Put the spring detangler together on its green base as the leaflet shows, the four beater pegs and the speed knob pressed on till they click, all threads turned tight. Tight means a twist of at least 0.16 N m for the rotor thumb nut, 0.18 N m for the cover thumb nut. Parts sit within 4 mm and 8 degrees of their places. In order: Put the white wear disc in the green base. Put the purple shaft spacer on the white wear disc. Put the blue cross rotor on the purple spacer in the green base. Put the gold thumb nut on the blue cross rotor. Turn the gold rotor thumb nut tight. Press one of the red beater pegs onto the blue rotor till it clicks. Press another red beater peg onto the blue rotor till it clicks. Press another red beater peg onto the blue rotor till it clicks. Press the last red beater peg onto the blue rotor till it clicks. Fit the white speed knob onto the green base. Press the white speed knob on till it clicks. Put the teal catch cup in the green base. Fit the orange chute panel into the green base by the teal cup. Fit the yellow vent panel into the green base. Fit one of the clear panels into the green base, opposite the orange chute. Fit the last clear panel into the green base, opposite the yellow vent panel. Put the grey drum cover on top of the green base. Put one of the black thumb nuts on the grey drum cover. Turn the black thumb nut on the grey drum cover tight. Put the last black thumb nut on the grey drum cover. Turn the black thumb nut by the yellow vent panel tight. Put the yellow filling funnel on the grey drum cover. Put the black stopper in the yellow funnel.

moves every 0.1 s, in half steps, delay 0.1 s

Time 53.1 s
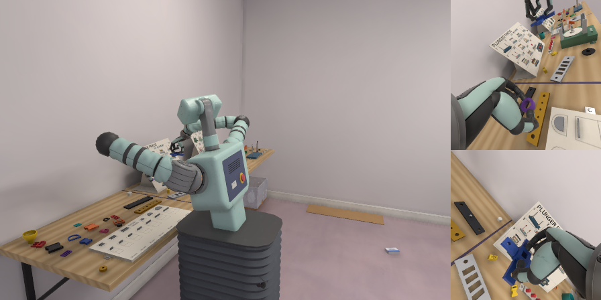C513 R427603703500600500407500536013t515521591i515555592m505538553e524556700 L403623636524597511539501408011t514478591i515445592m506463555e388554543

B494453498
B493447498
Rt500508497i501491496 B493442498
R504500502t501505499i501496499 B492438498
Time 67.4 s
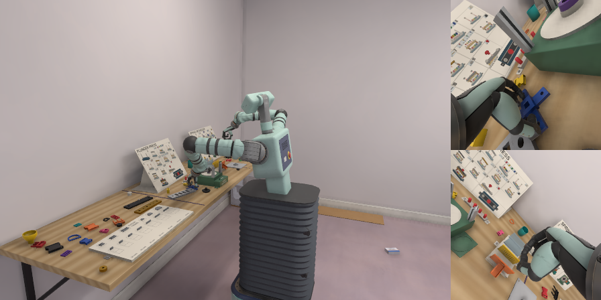C513 R502603808500600500407500538000t515533590i517542591m505537557e598556802 L446664725500600500567500426024t513486591i513436592m505463562e455577646

hold
Lt501495500i501505500
hold
Li501505500
Li500505500
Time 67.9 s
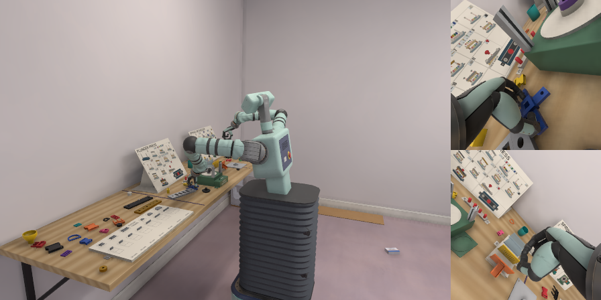C513 R502603808500600500407500538000t515533590i517542591m505537557e598556802 L446664725500600500567500426018t514482591i514440592m505463562e455577646

Ri500498499 Lt500499500i500505500
Lt500498500i500505500
Lt500497500i501505500
Lt500499500i500501500
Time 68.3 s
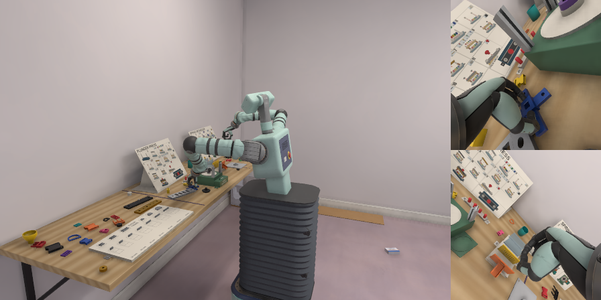C513 R502603808500600500407500538000t515533590i517542591m505537557e598556802 L446664725500600500567500426014t514480591i514445592m506463562e455577646

Lt500497499i501504498m500500499
Lt500494497i501507496m500500497
Lt501491496i502509495
Lt501492497m500500497
Lt501491497i502511495m500500497
hold
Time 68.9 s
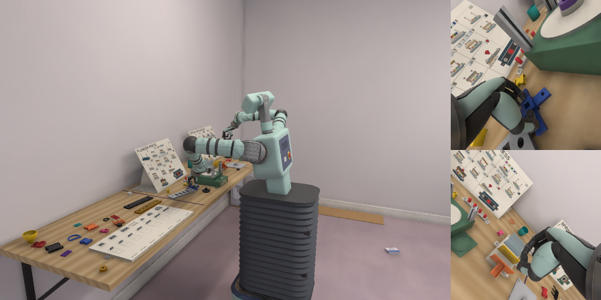C513 R502603808500600500407500538000t515533590i517542591m505537557e598556802 L446664725500600500567500426013t515479591i515445592m506463559e455577646

Lm500500497
hold
hold
L501482498m500500498
L501466498e503472504
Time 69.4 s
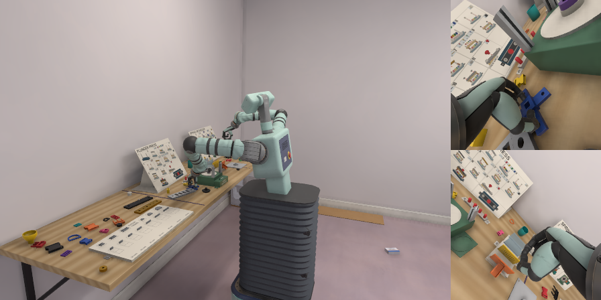C513 R502603808500600500407500538000t515533590i517542591m505537557e598556802 L446664725500600500567500426013t515479591i515445592m506463555e455577646

L504444497e504454500
L504424497m500499498e507442495
L501404498e512430490
L503394499500498500500e517422488
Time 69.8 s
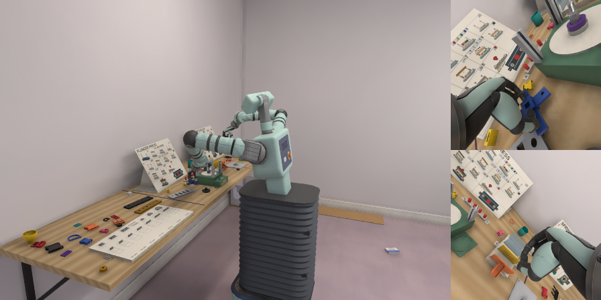C513 R502603808500600500407500538000t515533590i517542591m505537557e598556802 L446653725500600500567500426013t515479591i515445592m506463554e455568645

L513394511500494500500
L523400525498490499500
L541420547498480499500
L556444563500472500500
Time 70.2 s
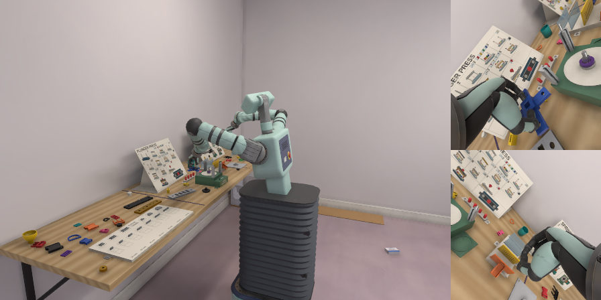C513 R502603808500600500407500538000t515533590i517542591m505537557e598556802 L448631728500600500570500429013t515479591i515445592m506462552e460551645

L565470575500468500500
L567488576500466500500e565486608
L562500569500468500500
L554510558499474502500
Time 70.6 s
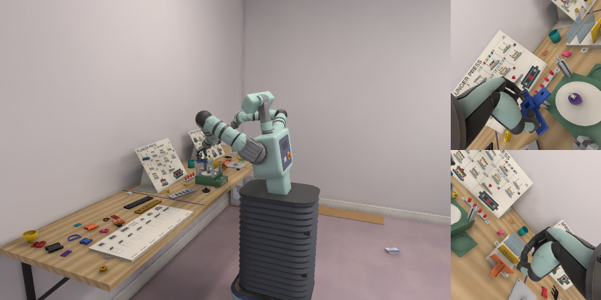C513 R502603808500600500407500538000t515533590i517542591m505537557e598556802 L461624744500600500585500448013t515479591i515445592m506462552e472545665

L541530543502480501500
L528544529502486501500e522546551
L513544513e497552528
L505534503e492540512
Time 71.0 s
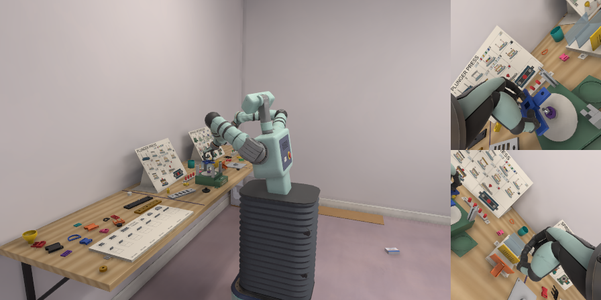C513 R502603808500600500407500538000t515533590i517542591m505537557e598556802 L471630754500600499593500462013t515479591i515445592m506462552e481550680

L502516496
L500502496502500501500
hold
hold
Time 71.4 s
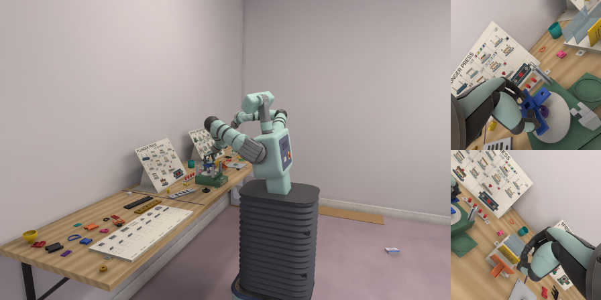C513 R502603808500600500407500538000t515533590i517542591m505537557e598556802 L471635755500600500593500463013t515479591i515445592m506462552e480555681

Rt500501499
Ri500499499 L501500498501502498500
L501502498501504498500
L500500496
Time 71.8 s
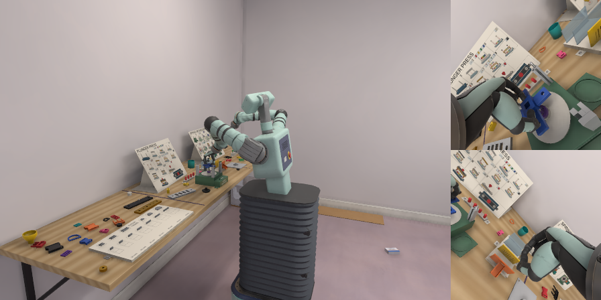C513 R502603808500600500407500538000t515533590i517542591m505537557e598556802 L471636755500600500593500462013t515479591i515445592m506462552e480555681

L500500496
L502504496
Ri500498499 L501506498
L501506498
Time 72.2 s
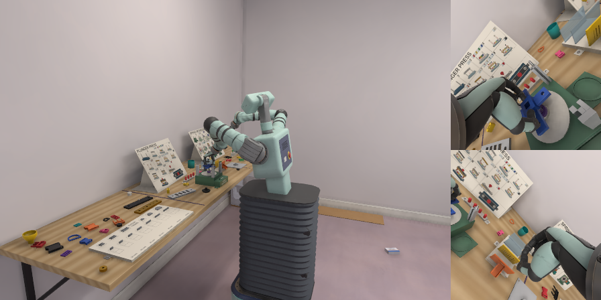C513 R502603808500600500407500538000t515533590i516542591m505537557e598556802 L471637755501600500592500461013t515479591i515445592m506462552e479556681

L502506496
L502506496
L502506496
L501506498t499491496
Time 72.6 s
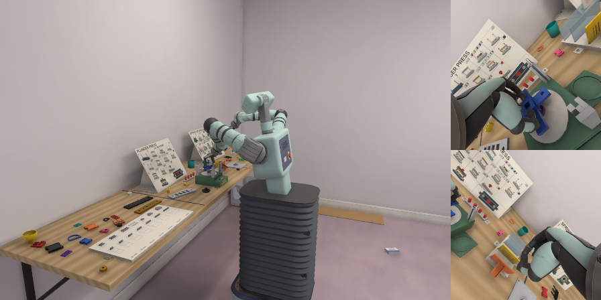C513 R502603808500600500407500538000t515533590i516542591m505537557e598556802 L471639755501600500592500461013t515479591i515445592m506462552e479557682

L501506498
L501506498
L502506496
L502508496
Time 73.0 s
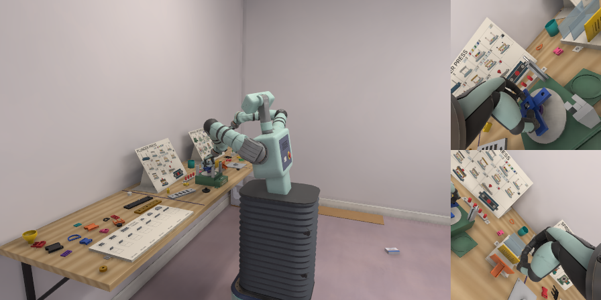C513 R502603808500600500407500538000t515533590i516542591m505537557e598556802 L471641755501600500592500461013t514479591i514445592m506462552e479559682

L502508496
Rt500502499 L502506496
L502506496
hold
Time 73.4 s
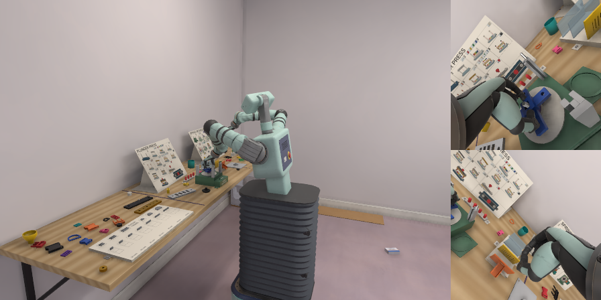C513 R502603808500600500407500538000t515533590i516542591m505537557e598556802 L471644755501600500592500461013t514479591i514445592m506462552e479560683

Rt500502500
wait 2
Rt501501500i500500501m500500501
Rt501495506i498510509m500497508
Rt497479514i498526515m498509532
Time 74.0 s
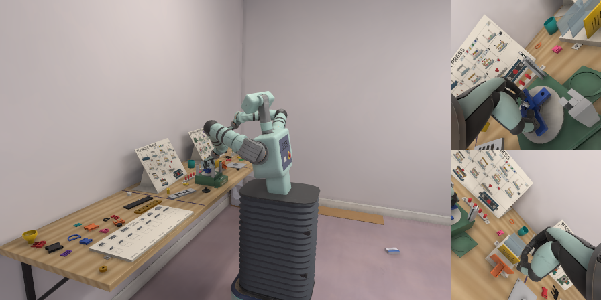C513 R502603808500600500407500538000t514533590i516543592m506537557e598556802 L471644755500600500592500461013t514479591i514445592m506462552e479561683

Rt497464514i500538513m498532545
Rt498466508i505534505m499550538
Rt500475500i505520499m501542519
Rt501487497i505510497
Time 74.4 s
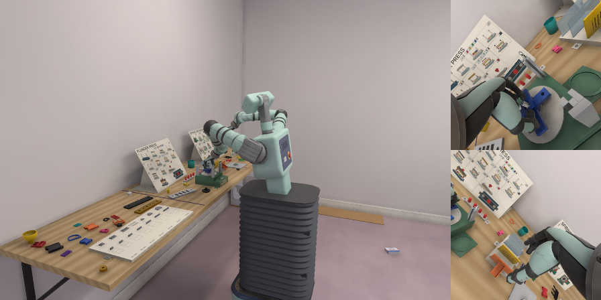C513 R502603808500600500407500538065t512499605i517582606m503570605e598556802 L471644755500600500592500461013t514479591i514445592m506462552e479561683

Rm501513499
Rt500497499m501507499
hold
L501498498t500495498i501506498
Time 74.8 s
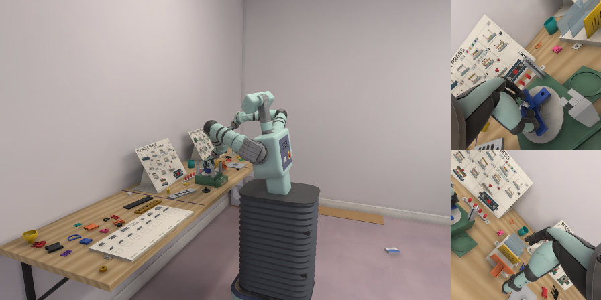C513 R502603808500600500407500538081t513490603i520586605m505588605e598556802 L471644755500600500592500461013t514479591i514445592m506462552e479561683

Rm500501500 Lt500499500i500501500
Lt500501500i500499500
Lt500502500i500498500
Lt500503500i500498500
Lt500504500i500497500
Lt499506500i499493500m500501504
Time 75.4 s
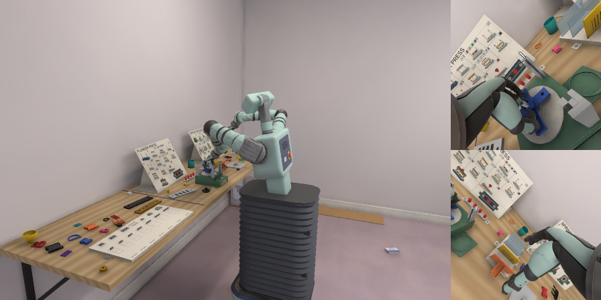C513 R502603808500600500407500538081t513489603i520586605m505589605e598556802 L471644755501600500592500461016t514480591i514443592m506462552e479561683

Lt500503499i499493499m500502506
Li499494499m500501507
Lt500499500i499496499m500500506
L502486496i500501500
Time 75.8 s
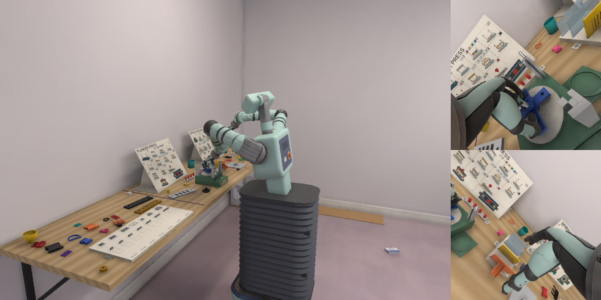C513 R502603808500600500407500538081t513489603i520586605m505589605e598556802 L471644755501600500592500461023t514485590i514436591m506464558e479561683

L502464496m500500503
L500442496
L500426491
R498498486t500510501i500496500m500494500 L495426478
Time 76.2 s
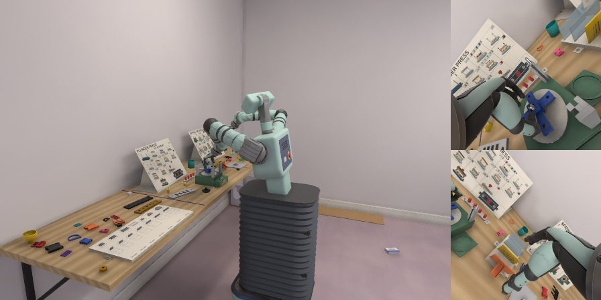C513 R502603808500600500407500538081t513489603i520586605m505589605e598556802 L471638755500600501592500461022t514484591i513437591m506463562e479556681

R489504468500498500500t500516501i500491500m500488500 L486436460
R479510443500496500500t500516501i500491499m500487500 L478452440
R470516420500496500500t500513500m500487500 L473468424
R464520406500496500500t500506500i500494499m500488500 L468478412
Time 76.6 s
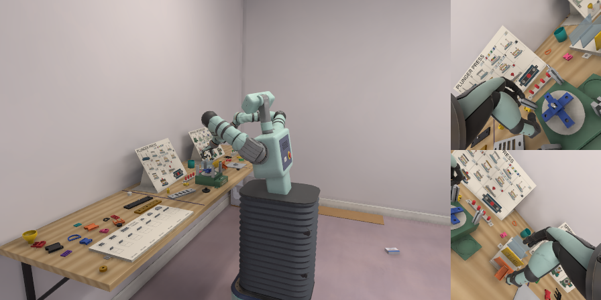C513 R500605801500600500407500536063t513503604i520577606m505579605e595560805 L468624747500600501592500461022t514484591i514437591m506463562e476546671

R461520403500494500500t500506500i500490500m500489500 L466482403
R462520401500494500500t500505500i500494500m500495500 L465480400
R463520399500494500500i500495500m500496500 L466480398
R462520401500494500500t500502500i500499500m500499500 L466480398e483482404
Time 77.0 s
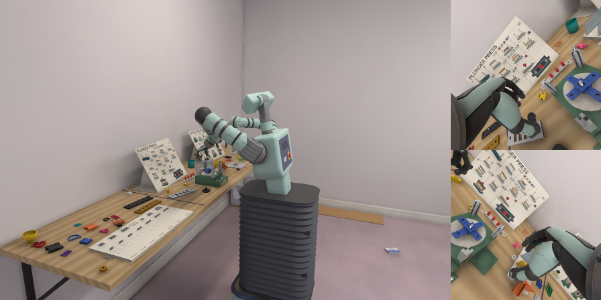C513 R491610781500600500406500533044t513511604i520568605m505567605e577576811 L461620727500600501592500461022t514484591i514437591m506463562e469540653

R462520401500494500500t500506500i500496500m500496500 L466482398
R464520402500494500500t500501500i500499500m500499500 L466482398
R465520400500494500500t500507499i500496499m500496499 L464482397
R462520401500494500500t500498500i500499500m500501500 L464480397
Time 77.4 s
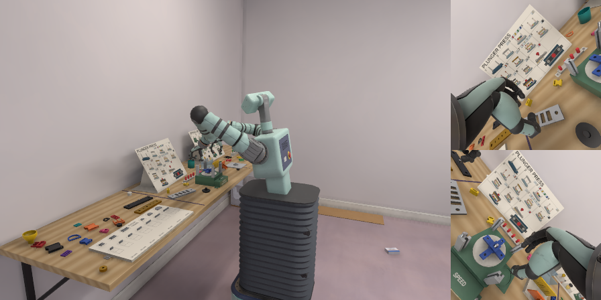C513 R483615760500600500404500529037t513515604i520565605m505564605e554584809 L453616706500600501592500461022t514484591i514437591m506463562e466537630

R462520401 L466482398
R464520402499496502500i500501501 L465482400497500501500
R464520402499494502500e413526437 L465482400
R465520404499494502500 L465480400
